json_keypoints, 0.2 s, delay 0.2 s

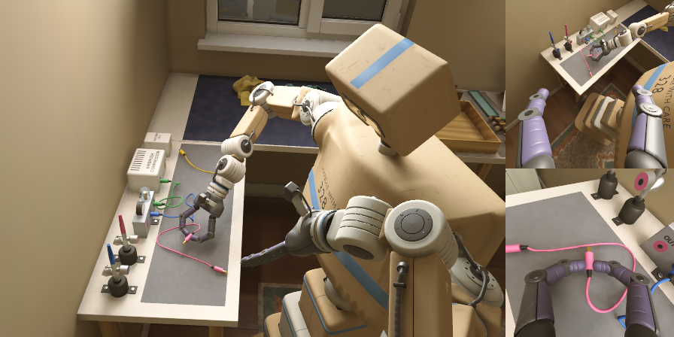R 392 -254 28, 62 44 -66, 65 -75 11, 7, tips 0 -13 130, 0 11 130. L 268 87 388, 24 -66 -71, -85 -50 18, 126, tips 0 75 146, 0 -74 147. Base. Camera 471 553 945, -24 -74 -63, -96 26 6
{"right": {"points": [318.1, -306.1, 106.4, 383.4, -243.7, 26.3, 400.9, -264.0, 29.3], "thumb": [0.0, -12.7, 130.2], "index": [0.0, 10.8, 130.4]}, "left": {"points": [239.3, 166.3, 473.8, 206.7, 50.6, 401.3, 330.3, 124.0, 375.5], "thumb": [0.0, 74.6, 146.0], "index": [0.0, -74.1, 146.5]}, "base": [0.0, 0.0, 0.000]}

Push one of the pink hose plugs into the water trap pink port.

{"right": {"points": [331.9, -294.0, 106.8, 422.0, -274.5, 29.2, 426.7, -293.6, 32.5], "thumb": [0.0, 7.0, 115.1], "index": [0.0, -18.4, 107.3]}, "left": {"points": [239.0, 166.6, 473.8, 206.5, 50.7, 401.3, 330.1, 124.2, 375.6]}}
